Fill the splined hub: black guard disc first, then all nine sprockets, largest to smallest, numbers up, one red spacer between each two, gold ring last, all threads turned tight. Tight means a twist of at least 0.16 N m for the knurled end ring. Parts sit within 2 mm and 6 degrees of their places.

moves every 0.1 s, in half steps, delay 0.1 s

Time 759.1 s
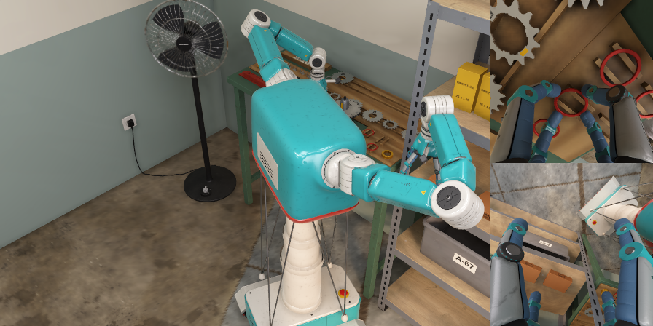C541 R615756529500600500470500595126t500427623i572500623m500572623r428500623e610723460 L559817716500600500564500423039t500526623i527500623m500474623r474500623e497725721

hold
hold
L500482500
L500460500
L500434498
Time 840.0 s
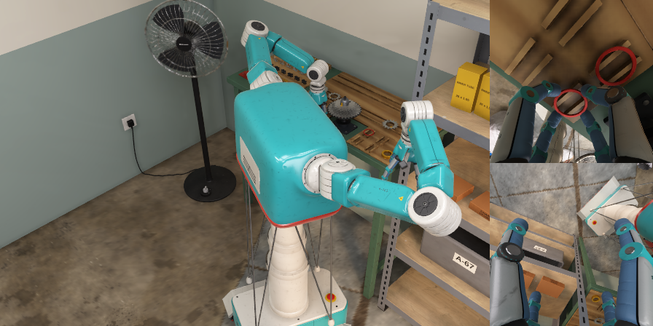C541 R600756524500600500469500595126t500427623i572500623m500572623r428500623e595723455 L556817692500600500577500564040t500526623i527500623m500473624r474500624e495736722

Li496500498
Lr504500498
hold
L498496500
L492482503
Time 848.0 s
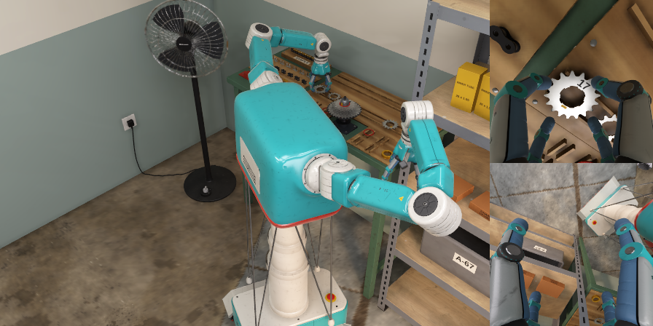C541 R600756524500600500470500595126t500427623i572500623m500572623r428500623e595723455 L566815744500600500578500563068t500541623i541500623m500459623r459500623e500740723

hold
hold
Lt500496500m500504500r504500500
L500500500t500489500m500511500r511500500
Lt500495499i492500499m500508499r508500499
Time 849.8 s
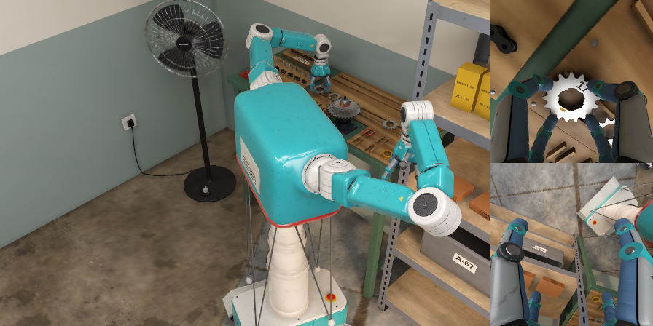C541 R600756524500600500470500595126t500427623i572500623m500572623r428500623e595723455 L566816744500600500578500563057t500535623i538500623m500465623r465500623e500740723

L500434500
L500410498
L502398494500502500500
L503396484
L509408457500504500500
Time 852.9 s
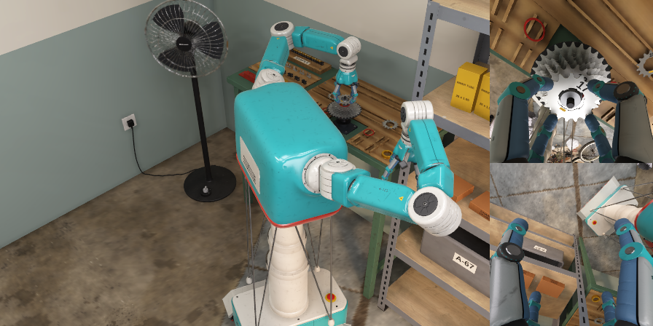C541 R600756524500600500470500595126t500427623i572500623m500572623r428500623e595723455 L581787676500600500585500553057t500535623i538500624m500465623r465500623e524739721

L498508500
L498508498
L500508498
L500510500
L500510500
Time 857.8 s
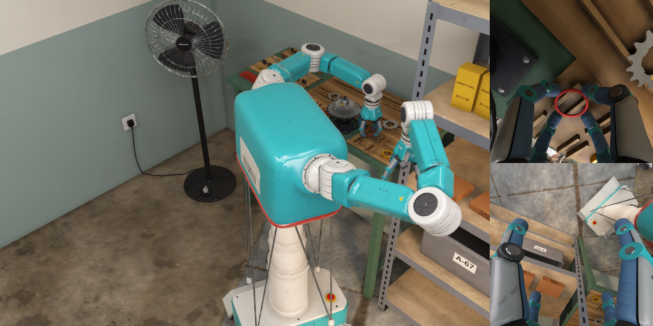C541 R600756524500600500470500595126t500427623i572500623m500572623r428500623e595723455 L604817659500600500577500564040t500527623i527500623m500473623r473500622e551758708

hold
Lm500505499
hold
hold
L506480494
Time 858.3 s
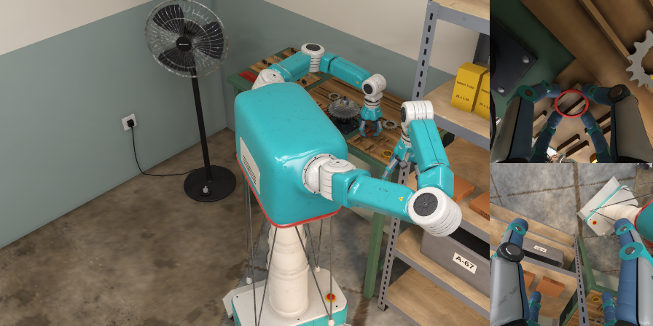C541 R600756524500600500470500595126t500427623i572500623m500572623r428500623e595723455 L604817659500600500577500564040t500526623i526500623m500473623r473500623e551758708

L511460489
L513436489
L509416491
L504398494
L498392498
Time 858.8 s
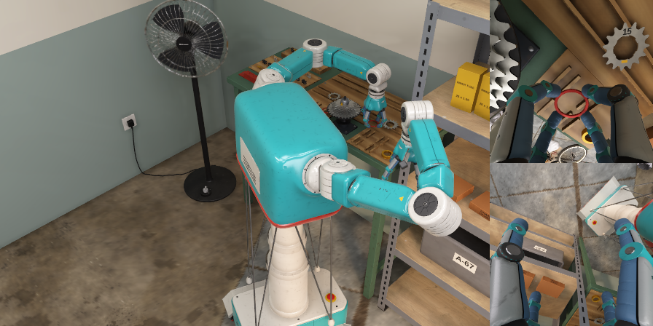C541 R600756524500600500470500595126t500427623i572500623m500572623r428500623e595723455 L607802657500600500577500564040t500527623i526500623m500473623r473500623e554752707

L483396511
L466408526
L441444544
L426480557
L426498557
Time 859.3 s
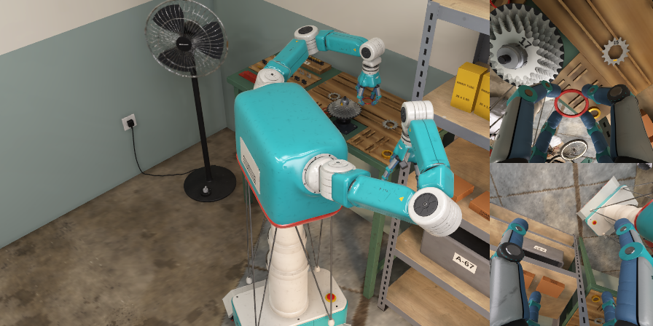C541 R600756524500600500469500595126t500427623i572500623m500572623r428500623e595723455 L598782664500600500577500564040t500527623i526500623m500473623r473500623e547740711

L437498546
L452498533
L464498526
L473500522
L479502517
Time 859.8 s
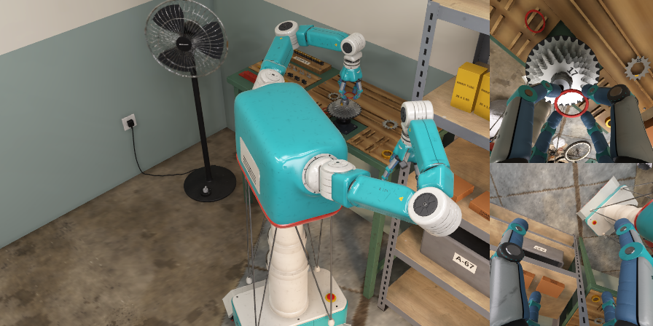C541 R600756524500600500470500595126t500427623i572500623m500572623r428500623e595723455 L584782675500600500577500564040t500527623i526500623m500473623r473500623e527738720

L485510511
L488516507
L492522505
L496520502
L500512500
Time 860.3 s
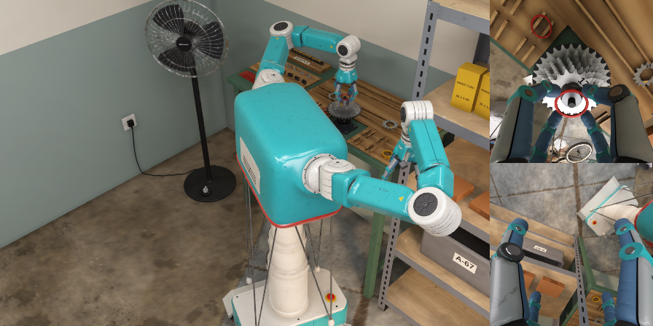C541 R600756524500600500470500595126t500427623i572500623m500572623r428500623e595723455 L581786677500600500577500564040t500527623i526500623m500473623r473500623e524738721

hold
hold
L498498498
hold
L498500500
L498502500
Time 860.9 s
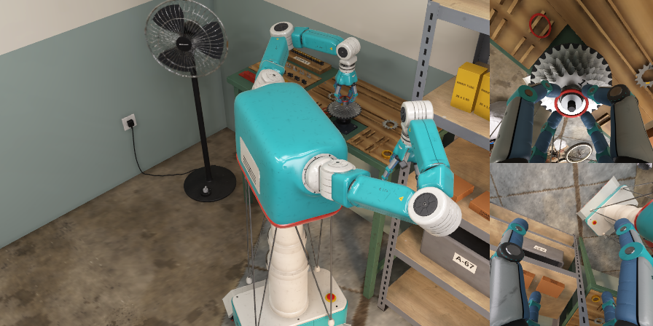C541 R600756524500600500469500595126t500427623i572500623m500572623r428500623e595723455 L581787677500600500577500564040t500527623i526500623m500473623r473500623e524739721

L498504500
L498508498
L498510498
L500510500
L500510500
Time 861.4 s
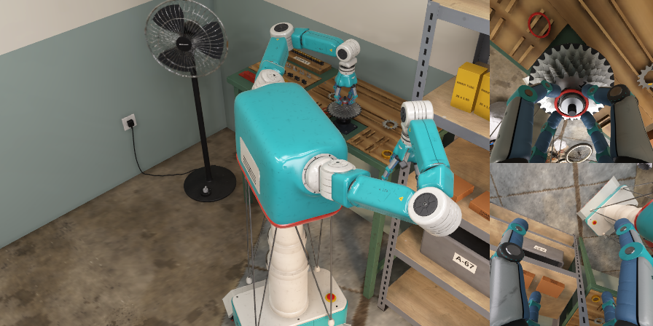C541 R600756524500600500469500595126t500427623i572500623m500572623r428500623e595723455 L581789677500600500577500564040t500527623i526500623m500473623r473500623e524740721

hold
hold
Lt500498500i497500500
Lt500499500i499500500m500502500r502500500
Lt500501500i501500500m500499500r499500500
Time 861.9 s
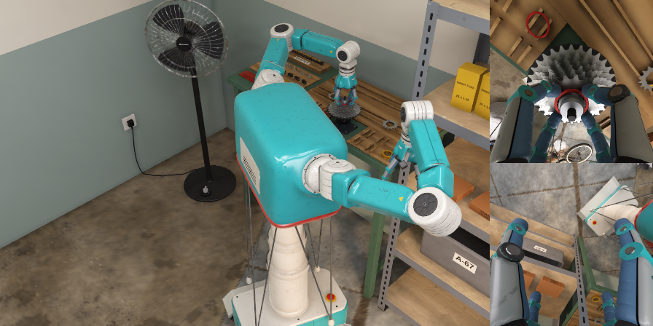C541 R600756524500600500470500595126t500427623i572500623m500572623r428500623e595723455 L581791677500600500577500564040t500527623i526500623m500474623r473500623e524741721

Lt500502500i502500500m500498500r498500500
Lt500503500i503500500m500497500r497500500
Lm500497500
Li502500500
Li502500500r498500500
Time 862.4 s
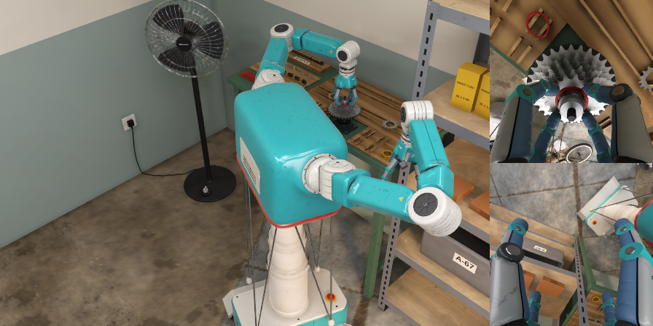C541 R600756524500600500470500595126t500427623i572500623m500572623r428500623e595723455 L581791677500600500577500564045t500530623i529500623m500471623r471500623e524741721

Lt500502500i503500500m500497500r497500500
L498484500t500510500i511500500m500488500r489500500
L500466500t500512499i511500500m500486500r487500500
L522454497t500508500i508500500m500491500r492500500
L550454493t500502500i503500500m500498500r498500500e549486485
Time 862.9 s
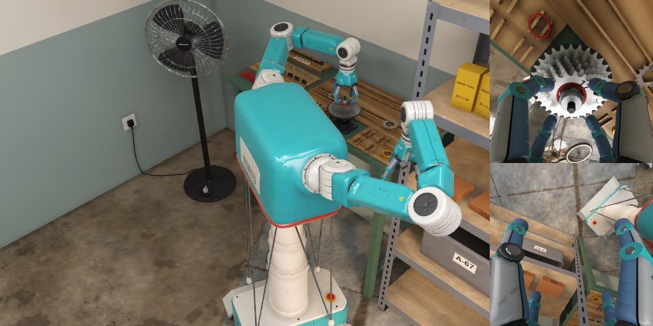C541 R600756524500600500470500595126t500427623i572500623m500572623r428500623e595723455 L583785677500600500577500564067t500540623i539500623m500460623r460500623e525739720

L579468489
L595486486
L601498485t500499500
L603500487
L599512487
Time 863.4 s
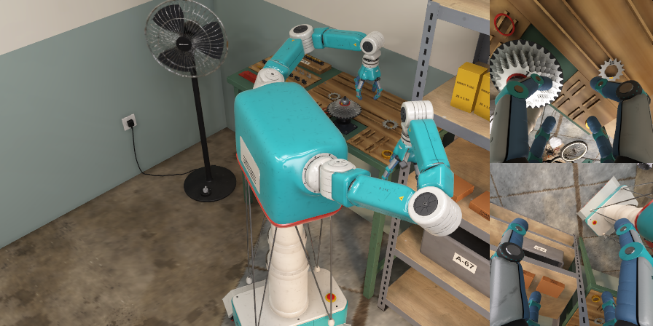C541 R600756524500600500469500595126t500427623i572500623m500572623r428500623e595723455 L605782674500600500577500564065t500539623i539500623m500461623r461500623e543740714

L593530486
L577554489
L558576492
L536588496
L518590499
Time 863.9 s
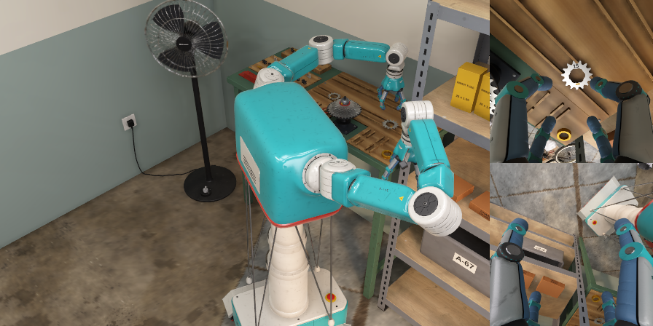C541 R600756524500600500469500595126t500427623i572500623m500572623r428500623e595723455 L627798671499600500577500564065t500539623i539500623m500461623r461500623e561749701

L506572500
L500550500
L498526498
hold
hold
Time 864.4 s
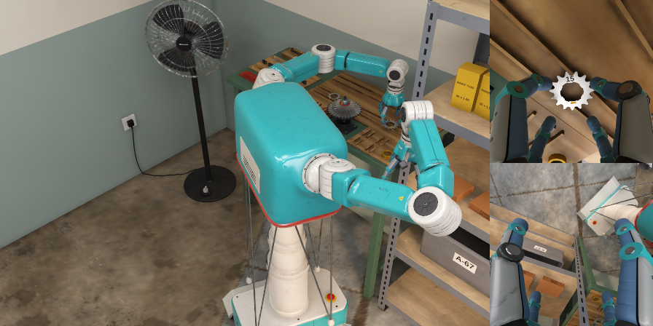C541 R600756524500600500470500595126t500427623i572500623m500572623r428500623e595723455 L628810670500600500577500564065t500539623i539500623m500461623r461500623e561755700

hold
L498510498500498500500
L498524496500496500500
L498528496
L500520498
L500510498
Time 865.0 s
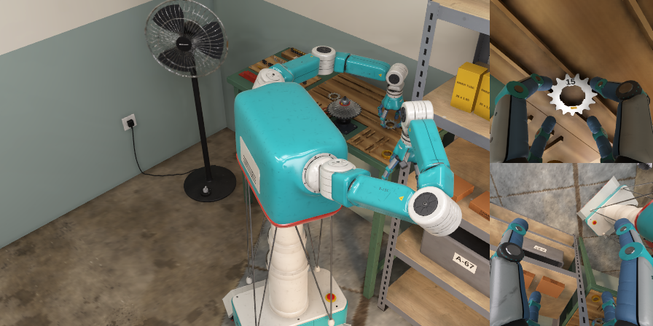C541 R600756524500600500470500595126t500427623i572500623m500572623r428500623e595723455 L627815670500600500576500565065t500539623i539500623m500461623r461500623e561757700

hold
hold
Lt500496500i496500500m500504500r504500500
L498498500t500488500i488500500m500512500r512500500
Lt500488500
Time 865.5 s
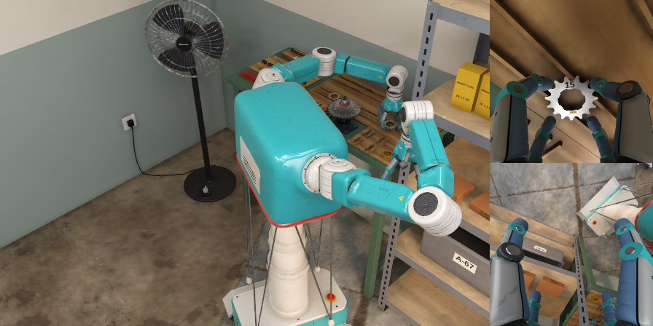C541 R600756524500600500469500595126t500427623i572500623m500572623r428500623e595723455 L628816670500600500576500565062t500537623i538500623m500462623r462500623e561758700

Lt500497500i497500500m500503500r502500500
Lt500494498i490500498m500510498r509500498
Lt500494497i488500496m500512496r511500496
Lt500492497i486500496m500513496r513500496
L498504500i485500496m500515496r514500496
Lt500491497i484500495m500516495r515500495
Lt500490497i482500495m500517495r517500495
Lt500489496i481500494m500519494r518500494
Lt500488496i480500493m500520493r519500493
Lt500487495i478500492m500521492r521500492
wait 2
L498486500
L498464500
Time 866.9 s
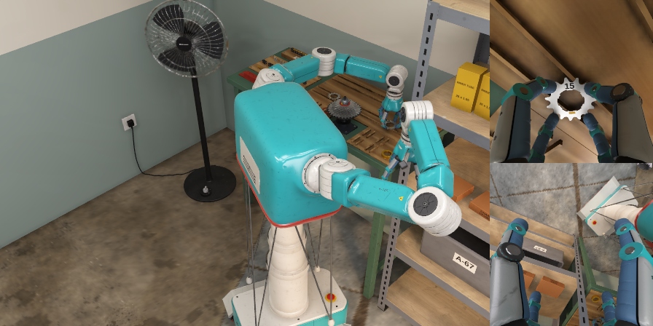C541 R600756524500600500470500595126t500427623i572500623m500572623r428500623e595723455 L628816670500600500576500565049t500530623i533500623m500467623r468500623e561758700

L500432498
L498410498
L494396500
L484392501
L458404505500514500500
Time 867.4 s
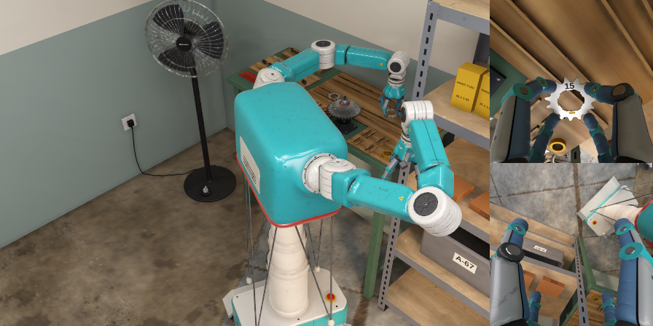C541 R600756524500600500470500595126t500427623i572500623m500572623r428500623e595723455 L627799670500600500576500565049t500530623i533500623m500467623r468500623e561749700

L430424509500530500500
L407450514500542500500
L395472515500550500500
L393490515500556502500
L399496515500558502500
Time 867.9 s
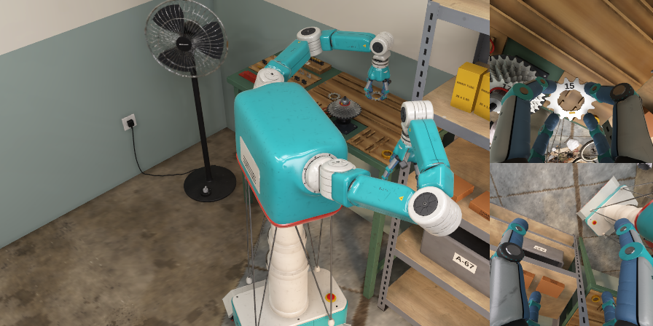C541 R600756524500600500469500595126t500427623i572500623m500572623r428500623e595723455 L605781673501600501593499536049t500530623i533500623m500467623r468500623e543740714

L413498512498556502500
L428498509498554502500
L448498505500546500500
L460498505500536500500
L468502504500522502500
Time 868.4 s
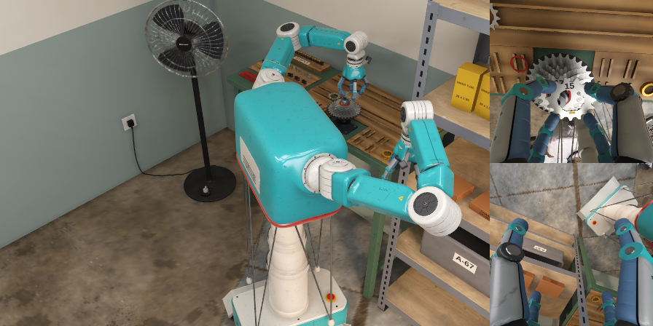C541 R600756524500600500470500595126t500427623i572500623m500572623r428500623e595723455 L587781676501600500600499492049t500530623i533500623m500467623r468500623e530739719

L474506504
L482512501
L490516501
L496510500
hold
